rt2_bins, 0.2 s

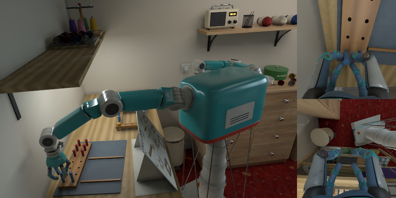R 367 -136 147, -2 1 -100, -50 87 2, 40, tips 0 -27 123, 27 0 123, 0 26 123, -26 0 123. L 109 855 76, 0 0 -100, 42 -91 0, 28, tips 0 21 123, 20 0 123, 0 -21 123, -20 0 123. Base. Camera -718 775 792, 81 -38 -44, -45 -89 -5

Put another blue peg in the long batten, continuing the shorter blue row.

0 128 128 128 128 128 128 175 128 128 128 128 128 128 128 128 128 128 128 128 128 128 127 128 128 128 199 128 128 128 128 128 128 128 128 128 128 128 128 128 128 128
